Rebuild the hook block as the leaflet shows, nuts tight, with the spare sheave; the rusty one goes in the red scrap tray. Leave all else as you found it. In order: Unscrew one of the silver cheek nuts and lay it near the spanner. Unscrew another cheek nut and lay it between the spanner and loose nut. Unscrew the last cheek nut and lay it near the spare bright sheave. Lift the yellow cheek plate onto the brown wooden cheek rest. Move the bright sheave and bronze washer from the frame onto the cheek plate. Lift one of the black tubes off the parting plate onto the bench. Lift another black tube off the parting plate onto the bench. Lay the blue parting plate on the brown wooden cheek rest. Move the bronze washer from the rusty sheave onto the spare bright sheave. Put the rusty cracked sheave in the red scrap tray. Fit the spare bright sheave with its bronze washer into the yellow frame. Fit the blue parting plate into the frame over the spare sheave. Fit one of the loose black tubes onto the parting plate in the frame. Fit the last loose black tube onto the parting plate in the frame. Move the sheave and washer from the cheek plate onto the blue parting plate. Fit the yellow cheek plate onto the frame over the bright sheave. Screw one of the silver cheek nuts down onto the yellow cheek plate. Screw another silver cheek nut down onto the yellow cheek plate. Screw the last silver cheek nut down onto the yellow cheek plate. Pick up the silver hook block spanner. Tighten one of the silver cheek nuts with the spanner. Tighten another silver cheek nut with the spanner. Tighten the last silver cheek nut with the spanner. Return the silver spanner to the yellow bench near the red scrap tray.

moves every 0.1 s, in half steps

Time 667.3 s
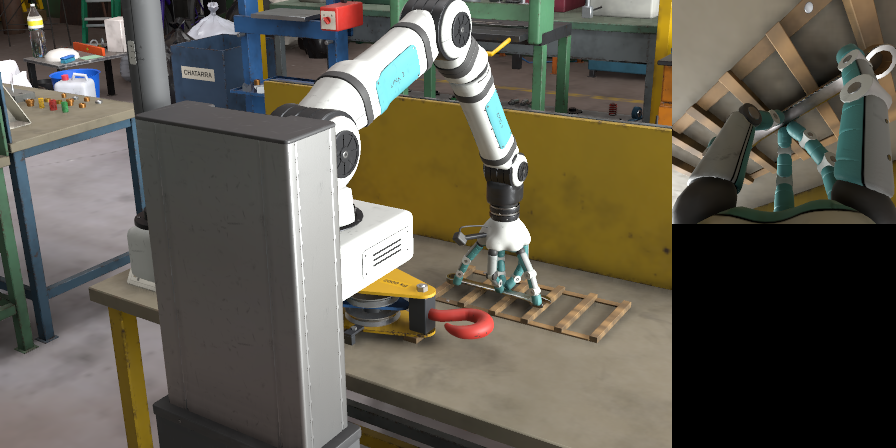C521 R577702682500600500560500580009t500487645i590471645m506510645r493511645l410471645e536561629

Rt500484501i516495490m511513501r490513501l487496492
Rt500480502i516495490m513517502r487516502l482494489
Rt500482502i512496491m511515502l485495489
Rt500491501i510497492m506508501r494508501l489496491
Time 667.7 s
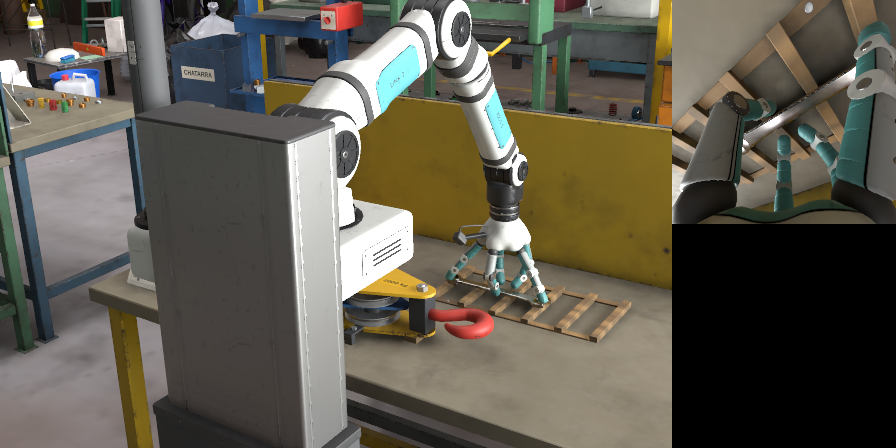C521 R577702682500600500560500580044t500469646i607465634m517524646r483524646l393465634e536561629

hold
hold
Rl499500499
hold
R499496497
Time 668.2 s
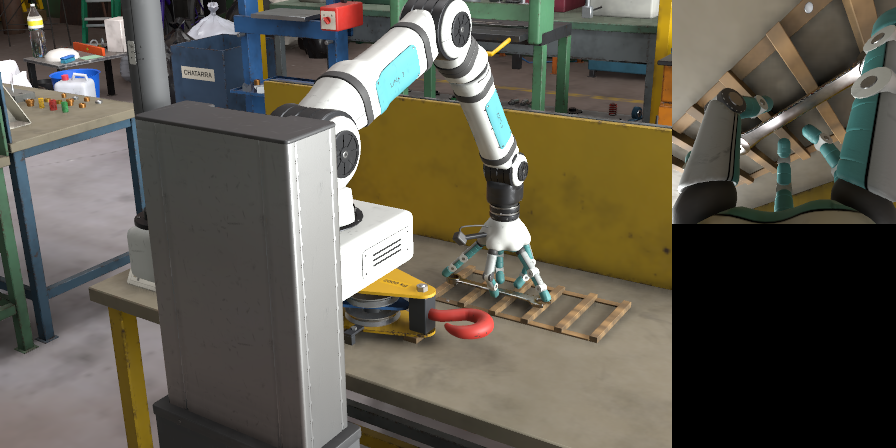C521 R577702682500600500560500580052t500466647i613463629m519527646r480527647l387463629e536561629

R499492497
R501490498
R501490498
R501490498
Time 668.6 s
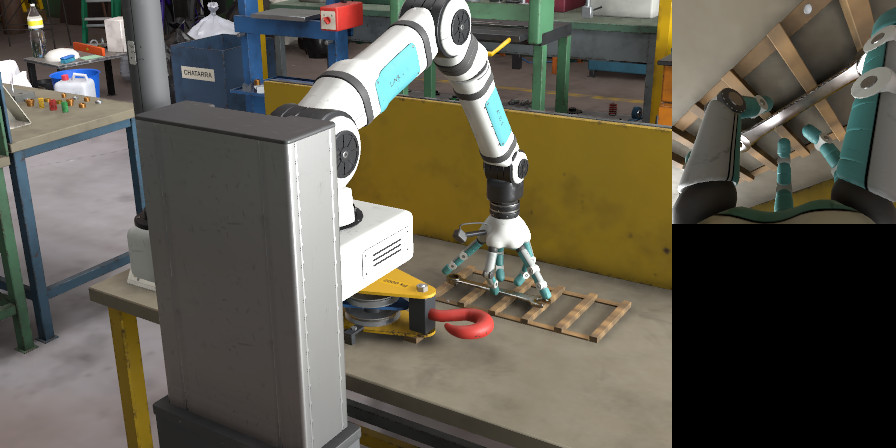C521 R577700682500600500560500580052t500466647i613463629m519527646r480527647l387463629e536560629

hold
hold
hold
R495496501507500497500
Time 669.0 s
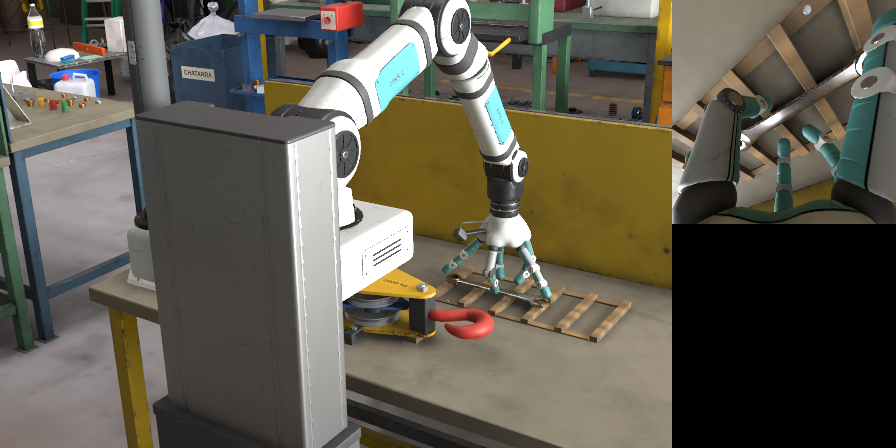C521 R577700682500600501560499580052t500466647i613463629m519527646r480527647l387463629e536559629

R491492504513500489500
R493488500519500484500
R495488497525500482500
R497490493527500481500
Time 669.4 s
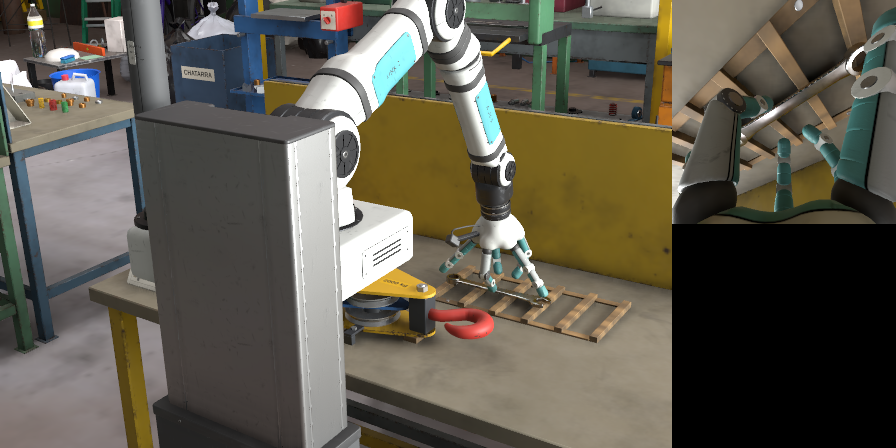C521 R576698683512598516559480578052t500466647i613463629m520527646r480527647l387463629e534553627

R497492493527500481500
R497494493526500480500
R498496492526500480500
R495496492526500480500
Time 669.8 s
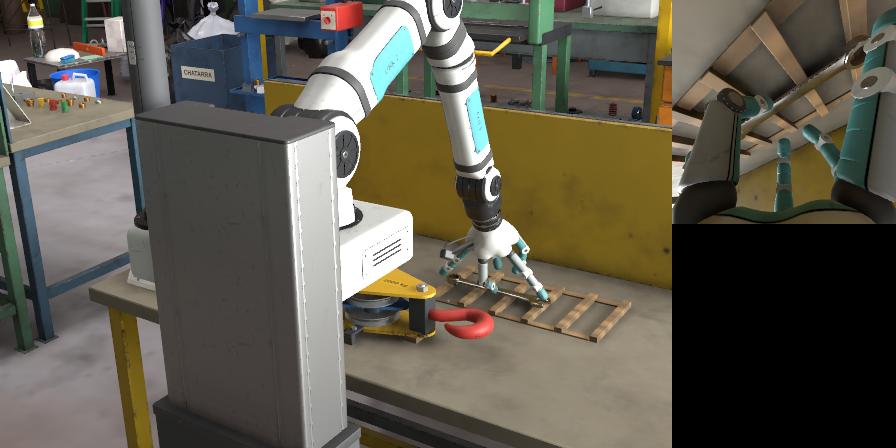C521 R575697682526590534554457572052t500466647i613463629m520527646r480527647l387463629e533548625

R495498492527500481500
R495502492526500480500
R495506492523500481500
R497506493521500485500
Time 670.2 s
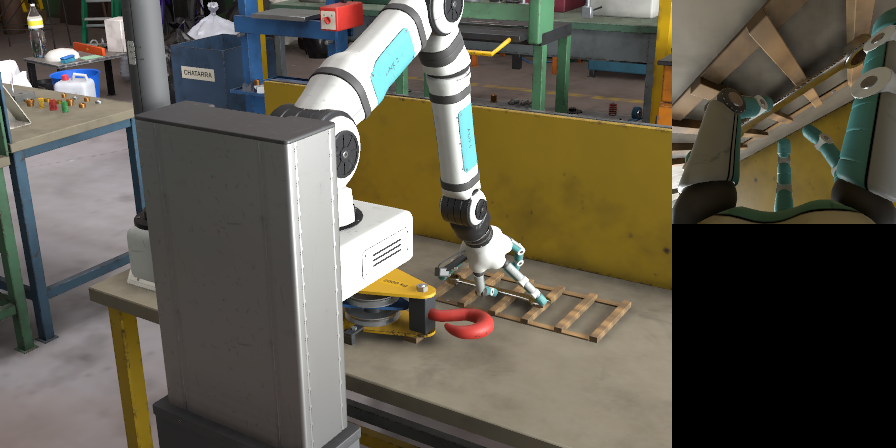C521 R575697681537579549547438563052t500466647i613463629m520527646r480527647l387463629e533550626

R499508495517500487500
R499510495512500491500
R499508497509500493500
R501506498
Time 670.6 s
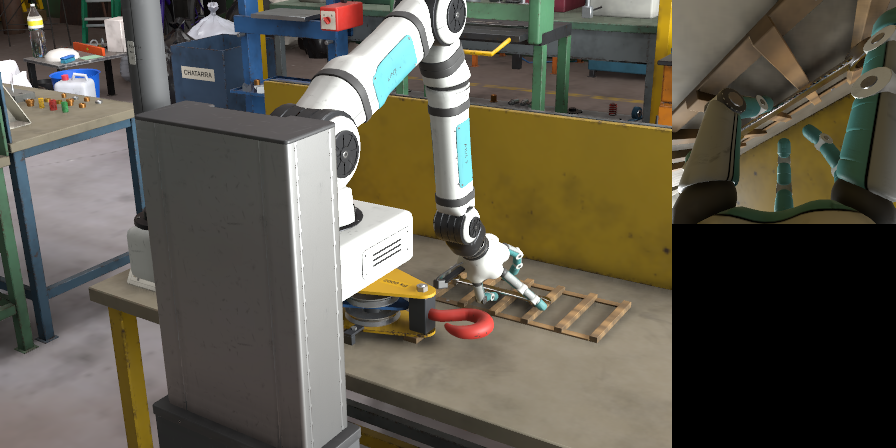C521 R575699681542572555543431557052t500466647i613463629m520527646r480527647l387463629e534555628

R501504498
hold
hold
hold
R502500501
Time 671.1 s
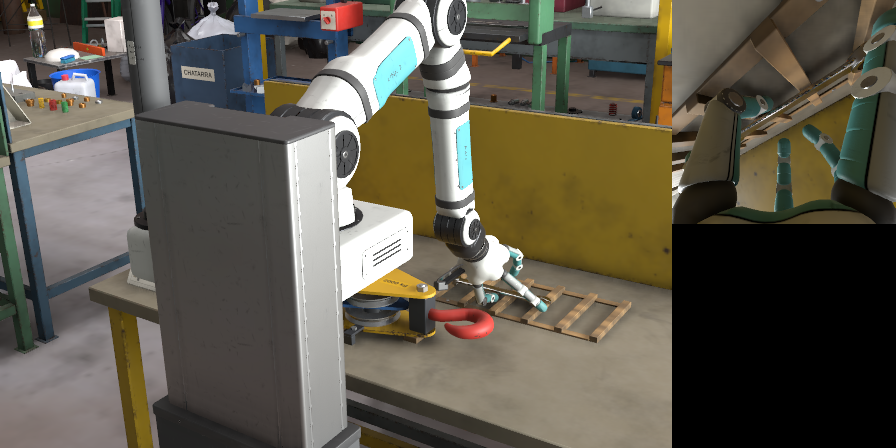C521 R575700681542572555543430557052t500466647i613463629m520527646r480527647l387463629e535555628

R502502501
R503502502
R503500502
R504498505
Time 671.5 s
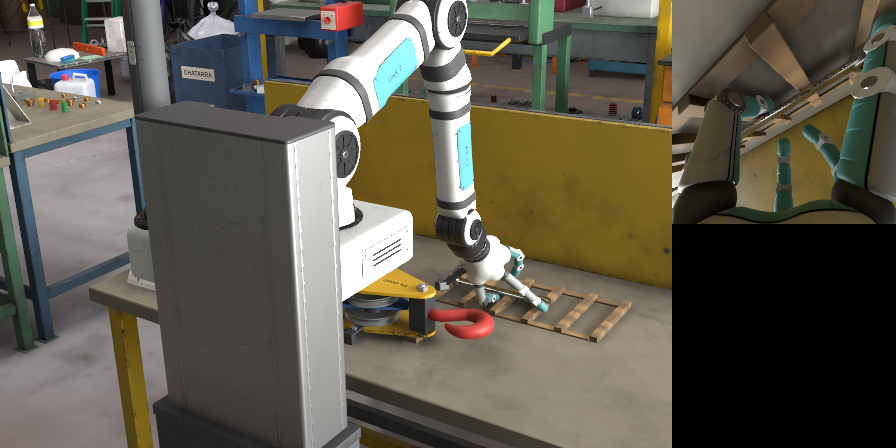C521 R576700682542572555543430557052t500466647i613463629m520527646r480527647l387463629e535556628

R502498504
R503498502
R503498502
R503496502
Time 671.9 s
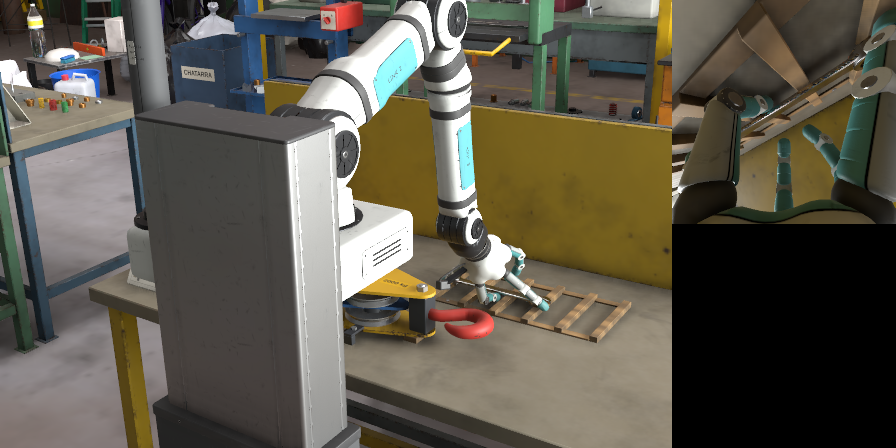C521 R576700683542572555543430557052t500465647i613463629m520527646r480527647l387463629e535556628

R503494499t500501500
R501490498
R501490498
R502488501
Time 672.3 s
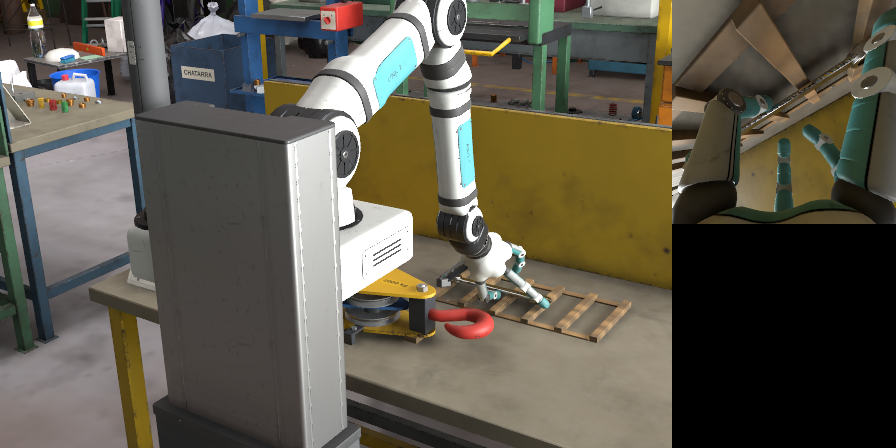C521 R577699684542572555543430557052t500465647i613463629m520527646r480527647l387463629e535556628

R502488501t500502499
R502490501
R502492501
hold
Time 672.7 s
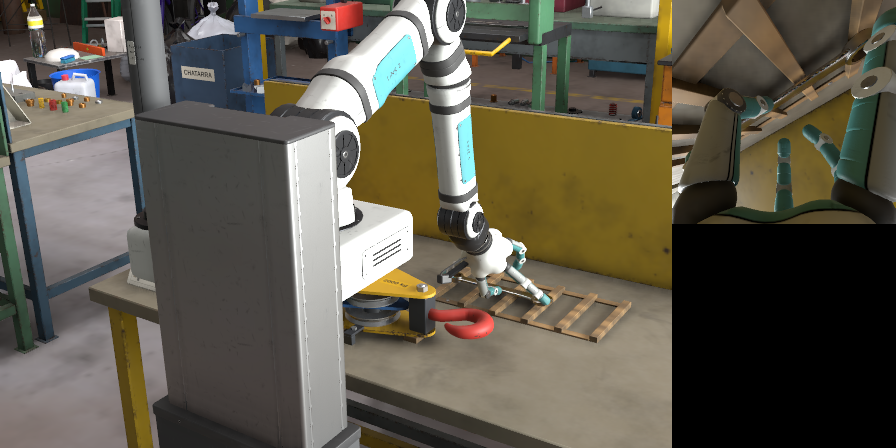C521 R577697684542572555543430557051t500466646i613463629m520527646r480527647l387463629e534554628

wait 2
R500498496
R497500493t500500501
R497506493
R498510496t500499500
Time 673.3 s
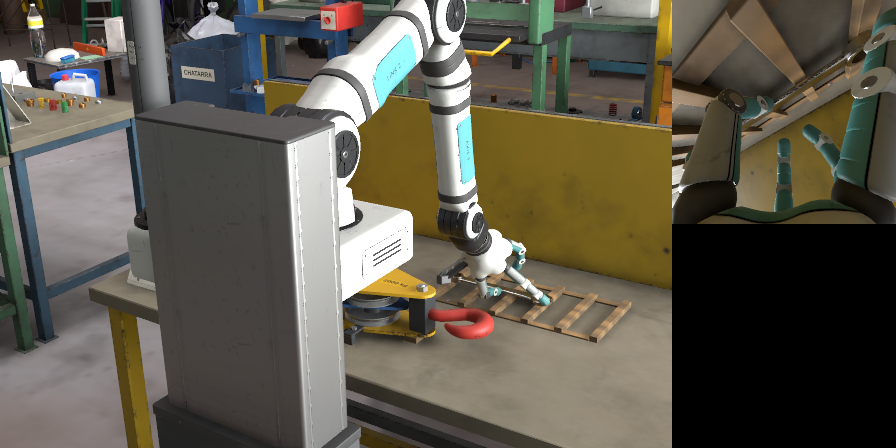C521 R577698684542572555543430557051t500466647i613463629m520527646r480527647l387463629e534555628

R503510499
R502508501
R503506502
R503504502
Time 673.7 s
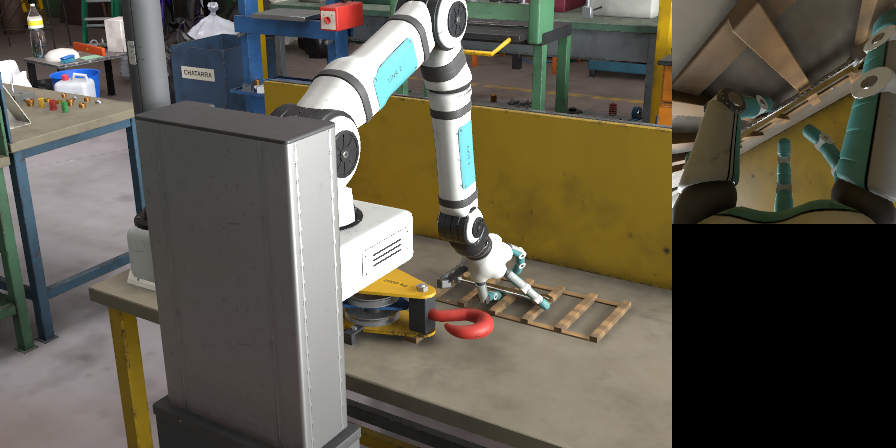C521 R577700684542572555543430557052t500466646i613463629m520527646r480527647l387463629e535557629

R503500502
R503498502
hold
hold
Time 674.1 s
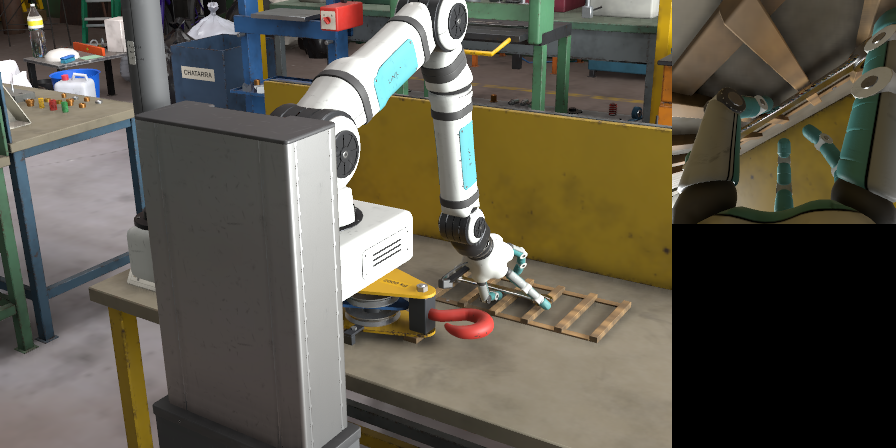C521 R578701685542572555543430557052t500466646i613463629m520527646r480527647l387463629e535557629

hold
R505500496
R506500494
R505500496
R504500500
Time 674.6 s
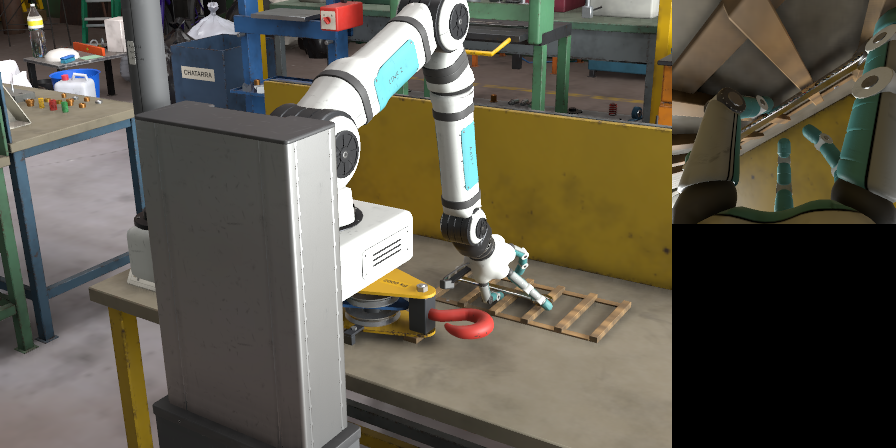C521 R578701685542572555543430557051t500466646i614464628m520527646r480527647l387463629e536557628

hold
R503500499t500500501
Ri499499500
hold
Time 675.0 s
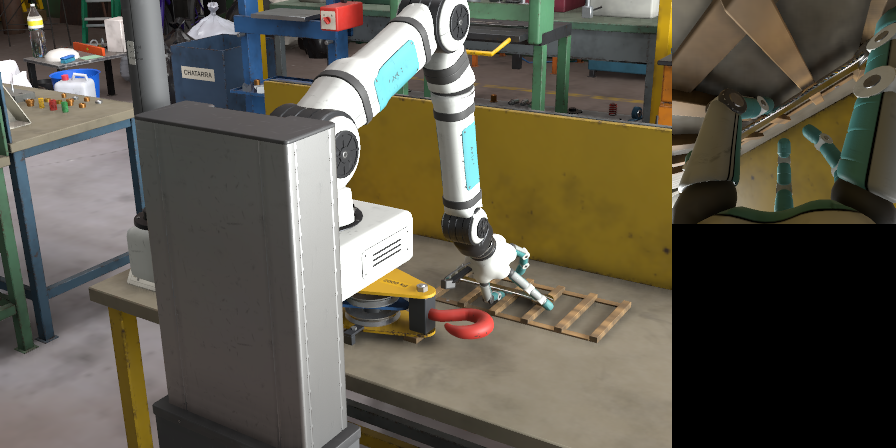C521 R579701685542572555544431557051t500467647i614463628m520527646r480527647l387463629e536558628

Ri499499500
Ri499499501
Rt500498500i498500501
hold
R502496501i498500501
R506480506t500498501i500499500
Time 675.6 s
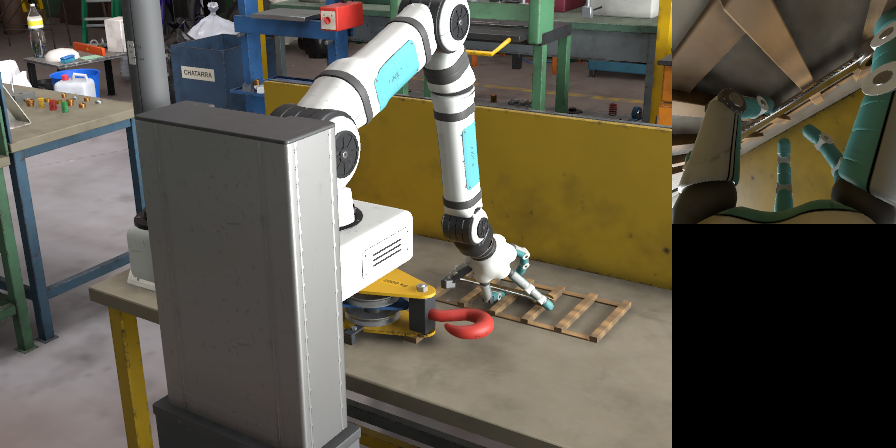C521 R579701685542572555544431557051t500466646i613463628m520527646r480527647l387463629e536558628

R512462514i501499499
R519460523i499501502
R523470528i499501501
R524482531t500502499
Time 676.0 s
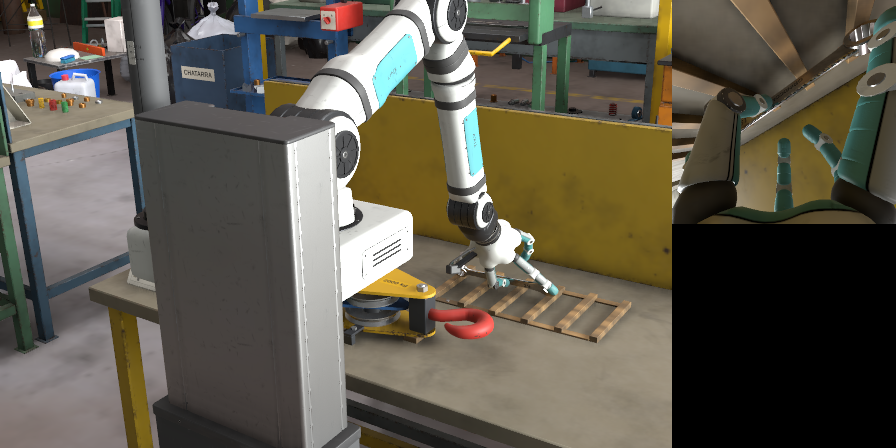C521 R583694690542572555543430557053t500464648i613463629m520527646r480527647l387463629e535553627

R523490528t500502499
R515492518i501500500
R508488510
R504488505
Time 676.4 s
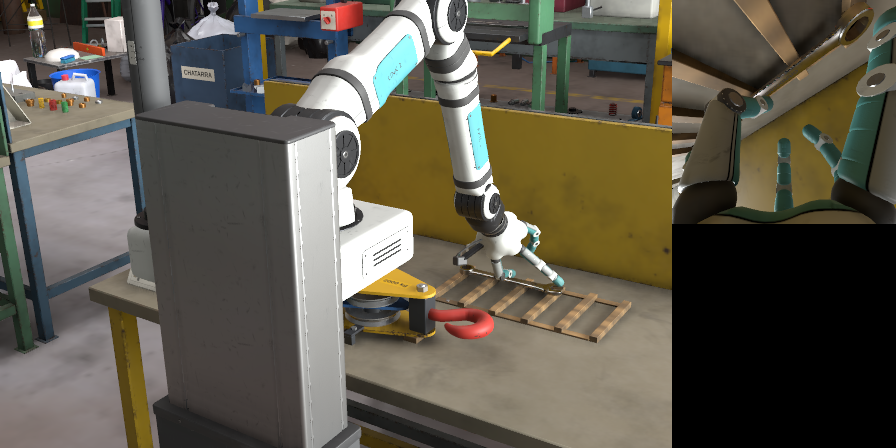C521 R586692695542572555543430557052t500466647i613463629m520527646r480527647l387463629e535554627

hold
hold
hold
R499498497494500506500t500504500m499498500r502497500
R499498497487500511500t500505500m498497500r503496500
